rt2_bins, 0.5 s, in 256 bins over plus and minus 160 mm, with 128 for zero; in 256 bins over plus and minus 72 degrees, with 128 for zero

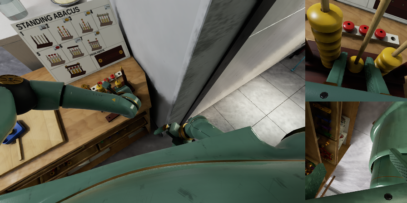R 238 -107 676, 9 56 -82, -63 -61 -48, 110. L 503 90 785, 75 34 -58, 41 -91 0, 31. Camera 139 -16 1323, 44 -11 -89, -25 -97 0

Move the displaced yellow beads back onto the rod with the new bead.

0 128 128 128 128 128 128 0 106 123 135 128 128 128 183
